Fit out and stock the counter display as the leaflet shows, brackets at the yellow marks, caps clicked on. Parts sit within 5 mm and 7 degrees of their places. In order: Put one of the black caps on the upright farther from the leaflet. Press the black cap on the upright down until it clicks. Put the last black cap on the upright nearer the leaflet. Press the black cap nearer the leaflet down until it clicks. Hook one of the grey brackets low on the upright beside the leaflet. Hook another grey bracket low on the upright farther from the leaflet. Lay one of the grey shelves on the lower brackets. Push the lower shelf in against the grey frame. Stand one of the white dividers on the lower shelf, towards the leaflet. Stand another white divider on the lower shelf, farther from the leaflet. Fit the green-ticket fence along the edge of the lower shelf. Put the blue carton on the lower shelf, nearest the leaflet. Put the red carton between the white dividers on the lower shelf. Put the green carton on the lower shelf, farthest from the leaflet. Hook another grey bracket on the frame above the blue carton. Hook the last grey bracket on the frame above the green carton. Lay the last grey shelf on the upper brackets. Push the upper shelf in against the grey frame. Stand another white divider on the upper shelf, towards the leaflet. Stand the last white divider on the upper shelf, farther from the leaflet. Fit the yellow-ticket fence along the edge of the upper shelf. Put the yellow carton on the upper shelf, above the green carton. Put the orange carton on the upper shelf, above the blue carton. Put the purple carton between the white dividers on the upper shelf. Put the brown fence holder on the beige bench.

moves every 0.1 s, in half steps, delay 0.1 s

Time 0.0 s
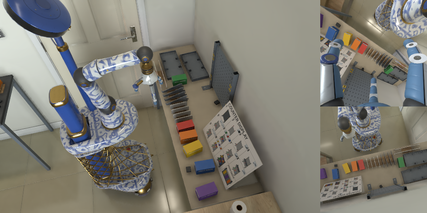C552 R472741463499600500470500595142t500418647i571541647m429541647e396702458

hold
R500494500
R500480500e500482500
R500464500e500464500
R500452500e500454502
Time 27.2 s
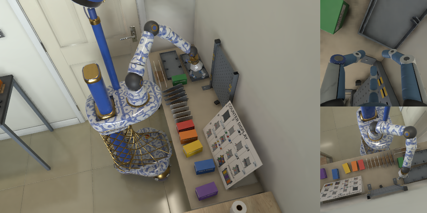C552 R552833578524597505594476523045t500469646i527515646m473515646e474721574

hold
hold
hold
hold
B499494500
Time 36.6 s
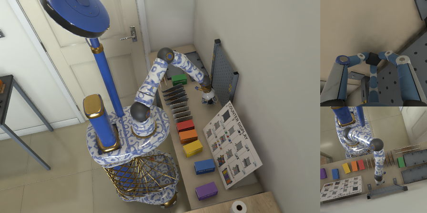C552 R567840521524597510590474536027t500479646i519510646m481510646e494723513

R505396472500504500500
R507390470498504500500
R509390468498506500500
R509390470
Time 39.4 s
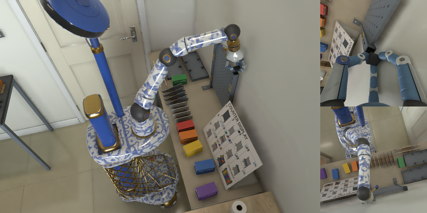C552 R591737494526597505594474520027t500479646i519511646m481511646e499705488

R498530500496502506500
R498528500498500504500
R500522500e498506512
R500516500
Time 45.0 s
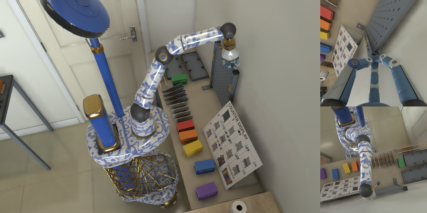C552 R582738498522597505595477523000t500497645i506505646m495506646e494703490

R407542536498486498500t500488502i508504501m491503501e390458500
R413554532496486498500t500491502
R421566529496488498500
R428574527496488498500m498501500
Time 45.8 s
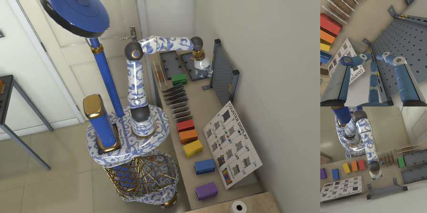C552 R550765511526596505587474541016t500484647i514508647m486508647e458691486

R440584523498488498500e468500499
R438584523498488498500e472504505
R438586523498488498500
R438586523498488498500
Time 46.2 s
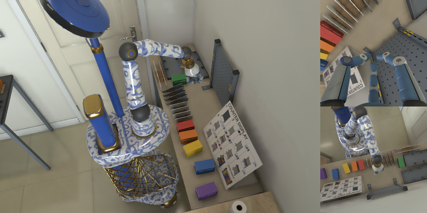C552 R537783516527596506583473549016t500484647i514508647m486508647e451691486

R440584523496488498500
R440584523496488498500
R438584525498488498500
R438586523498488498500
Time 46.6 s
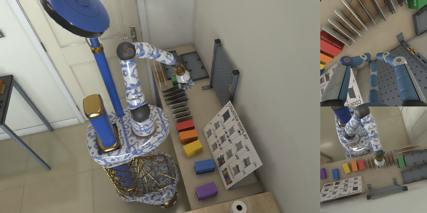C552 R525801521529596506578473557016t500484647i514508647m486508647e447693490

R438586523498488498500
R438586523498488498500
R440584523498488498500
R452580517500490500500
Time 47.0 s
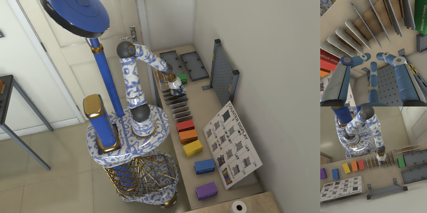C552 R512820526531595506572473564016t500484647i514508647m486508647e445698497

R466574513500492500500
R484556506
R494538502
R498520500
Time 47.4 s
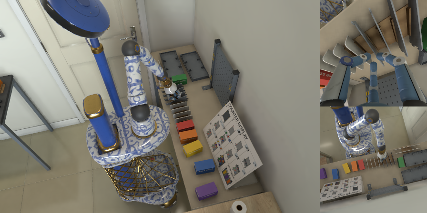C552 R506833528531595507569473567016t500484647i514508647m486508647e450703506

hold
hold
hold
R502512498500500502500
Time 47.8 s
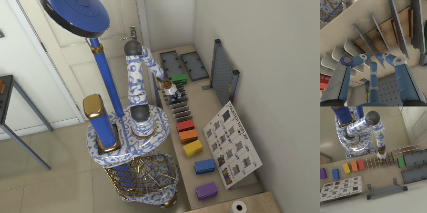C552 R506835528531595507569473567016t500484647i514508647m486508647e453704507

R502526498
R502532500500500502500
R500528500
R500524500
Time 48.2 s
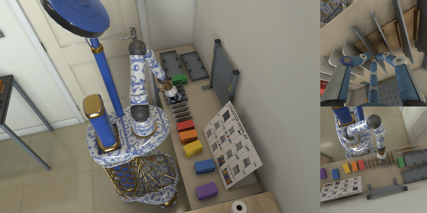C552 R506840528530595507569473567016t500484647i514508647m486508647e458705509

R500520500
R500512500
hold
hold
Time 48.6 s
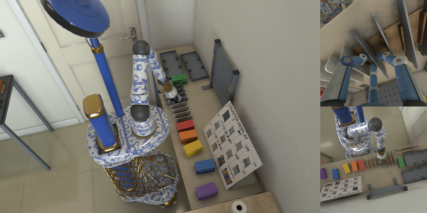C552 R506844528530595507569473567016t500484647i514508647m486508647e463708511

Rt500503500i497499500m502499500
Rt500505500i495497500m504498500
Rt500505500
Rt500505500i495497500m504497500
Rt500505500i495497500m504497500
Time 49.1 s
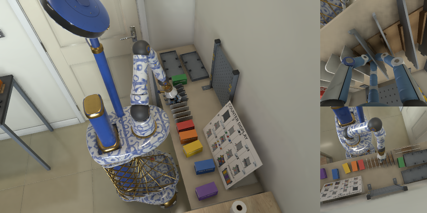C552 R506844528530595507569473567008t500488647i510506647m489506647e463708511

Rt500505500i499500500m505497500
Rt500506500i500500499m505498500
Rt500502499i496497498m502499499
Rt500513492i481488488m515492489
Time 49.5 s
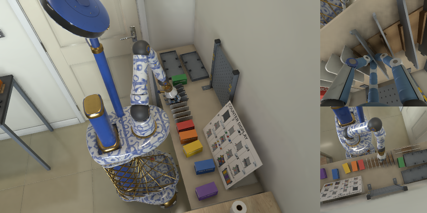C552 R506844528530595507569473567003t500492648i510507648m492504647e463708511

Rt500523484i468481475m528484476
R500496500t500530477i462477463m534481465
R500482498m533482467
R500464498t500528478
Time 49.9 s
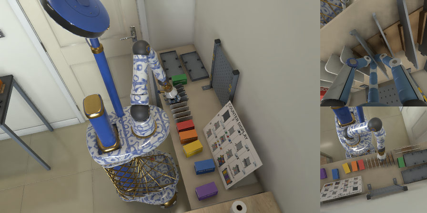C552 R506843528530595507569473567000t500494646i508505647m495502645e463707511

R504446496500500502500
R512434490
R528426478498500504500e459468459
R543420465498500506500e477468454
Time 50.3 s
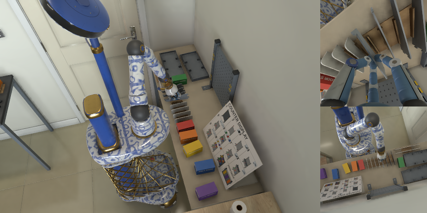C552 R508831526528596507569474567000t500494646i507506647m495502645e453700502

R555420457498500508500e497468450
R561426449496502508500e513472452
R569444443496502508500e531480463
R577464437496502508500
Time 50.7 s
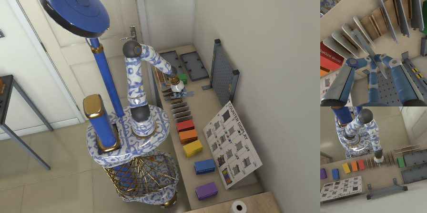C552 R517817518522597507571479567000t500494646i507506647m495502645e454695494

R583488433496502508500
R583506431496502508500
R581520433496502508500
R581524433496502508500
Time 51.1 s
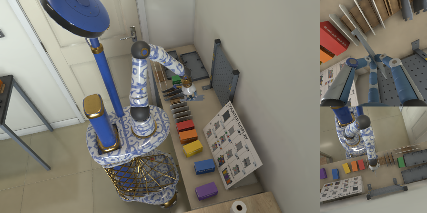C552 R533814505516599504573485567000t500494646i507506647m495502645e467694491

R581524433496500508500e584534514
R581524435498500508500e584538510
R577520451498500506500
R571512469500502504500
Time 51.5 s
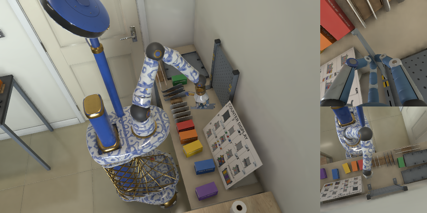C552 R550819491509600502574492567000t500494646i507506647m495502645e485701494

R556506489
R538500499
R520498504
R506498502
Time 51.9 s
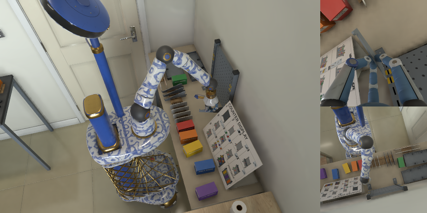C552 R562821487507600502575493566000t500494646i507506647m494502645e495707495

hold
hold
R500500500500496496500
R500500500502494496500
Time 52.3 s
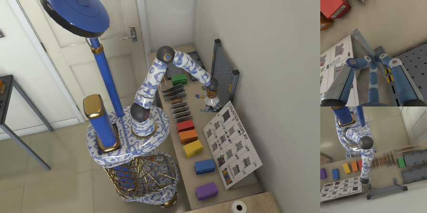C552 R563821487507600502575493566000t500494646i507506647m494502645e495707495

R500498500502494496500
R500498500502494496500
R500500500504494494500
R500500500504494494500
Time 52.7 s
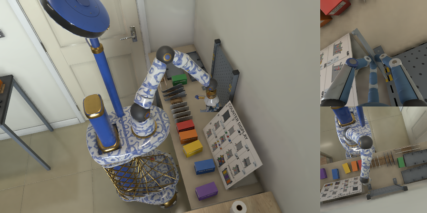C552 R563821488510599504571490569000t500494646i507506647m494502645e495706494

R504500502
R508500504
R508500502
R506498500
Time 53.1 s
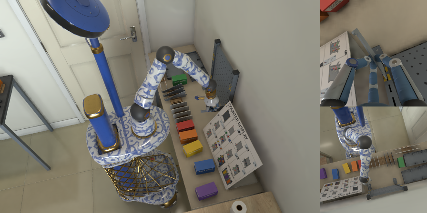C552 R564821488513599506569487571000t500494646i507506647m494502645e495705492

R504498498
hold
R502500502
R500498506
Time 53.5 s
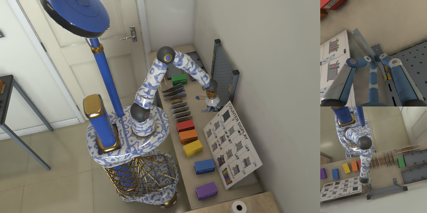C552 R565821488513599506569487571000t500494646i507506647m494502645e496706492

R502498500
R502498494
R502500498
R500500506
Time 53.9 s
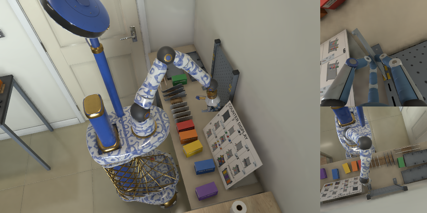C552 R565821488513599506569487571000t500494646i507506647m495502645e496706492

R502500506
R506498500
hold
hold
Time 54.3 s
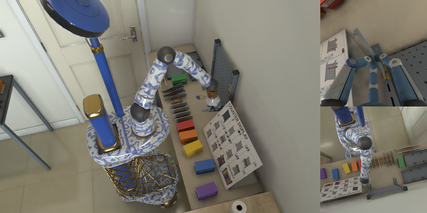C552 R566821489513599505569487571000t500494646i507506647m494502645e497706493

hold
R504496500500500502500
R508496500500500504500
R508496502500500506500
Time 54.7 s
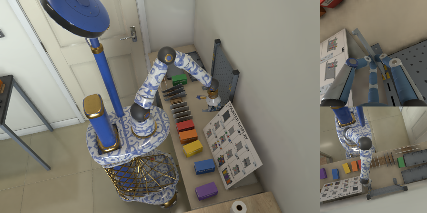C552 R567821489512599505569488571000t500494646i507506647m494502645e497707493

R506496502
R504502502500500502500
R502508500
R500514500e506512510
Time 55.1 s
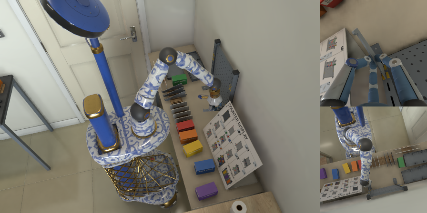C552 R568821489509599505570490571000t500494646i507506647m494502645e499708493

R500514500500500500500t500522485i471482475m526486477e504510510
R500510500t500508496i489493494m510495494
Rt500499500i501500500m499500500
Rt500499500i501501500m499501500
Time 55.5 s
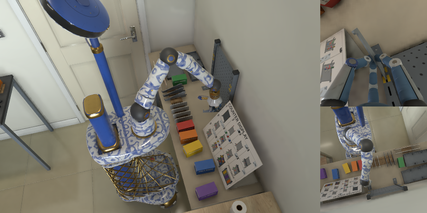C552 R568823489509599505570490571000t500493646i508506647m494502645e500710495

Rt500499499i501501499m499501499
Rt500499499i501501499m499501499
Rt500495499i504502499m496503500
Rt500494500i505502499m495504501
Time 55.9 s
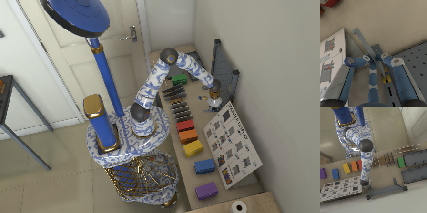C552 R568824489509599505570490571005t500491646i511508647m492503645e500710495

Rt500494501i504501500m495504502
Ri502500500m497503501
R498496500
R496482500m499501500
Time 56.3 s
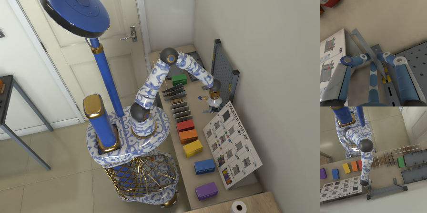C552 R568824489509599505570490571016t500484646i514509646m487507647e500710495

R494464502500498500500
R488456524498490498500
R483456550498482496500
R475466574498474494500
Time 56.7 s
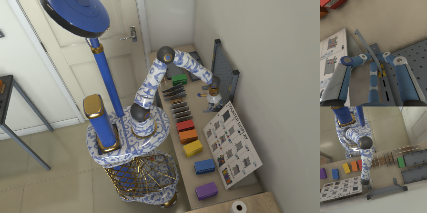C552 R566817492509599505566490574017t500484647i515509646m486508647e496707494

R468478587496470492500
R452492585496466490500
R435504575496466490500e442484517
R423512561494466490500
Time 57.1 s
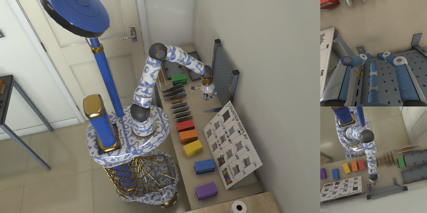C552 R558813509514599505547488587017t500484647i515509646m486508647e486703496

R413520554494466490500
R409524550494468490500
R409526548494468490500
R409524548494468492500
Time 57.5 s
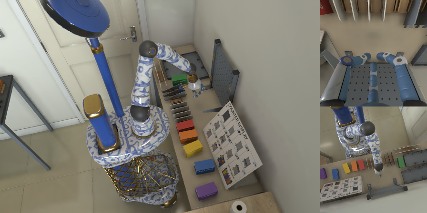C552 R540817520521598505525490596017t500484647i515509646m486508647e473700498

R409524548492466492500
R409524548492466490500
R409526548494468490500
R407526548494468492500
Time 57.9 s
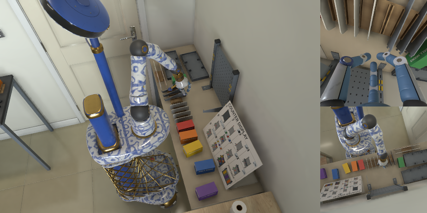C552 R521822530526596505500495600017t500484647i515509646m486508647e461699501

R413526546494468492500
R427536539496474494500
R446544527496482496500
R474544514498490498500
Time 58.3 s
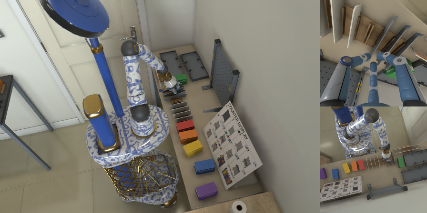C552 R505829539530595507480499598017t500484647i515509646m486508647e449703505

R492534504
R500518500
hold
hold
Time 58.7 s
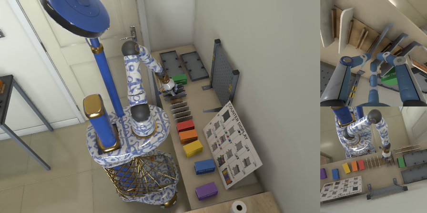C552 R503835540531595507477500597017t500484647i515509646m486508647e448707510

hold
hold
R504512498
R508524496
R506530496500500502500
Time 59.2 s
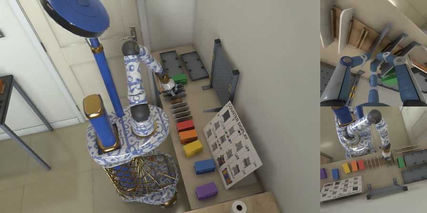C552 R503836540531595507477500597017t500484647i515509646m486508647e449707511

R502530496
R500526498
R500520500
R500512500
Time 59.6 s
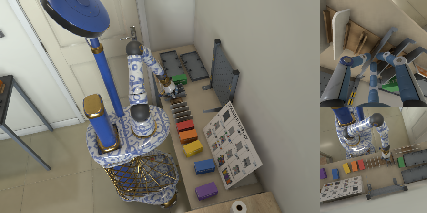C552 R504842539530595507477500597017t500484647i515509646m486508647e453710514

hold
hold
Rt500503500i498499500m502499500
Rt500505500i496497500m504498500
Rt500505500
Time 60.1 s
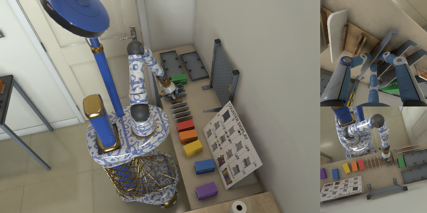C552 R504844539530595507477500597016t500485647i514509646m486508647e454711515

Rt500505500i496497500m504497500
Rt500505500i496498500m504497500
Rt500500499i499500500m505497500
Rt500499499m505497499
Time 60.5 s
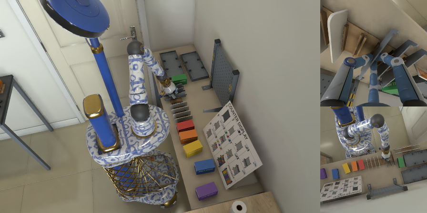C552 R504844539530595507477500597007t500490647i510506647m490506647e454711515

Rt500508497i493495496m507495496
Rt500521489i478487485m519488485
Rt500530480i468481472m529482472
R500496500t500531477i468480468m531479467
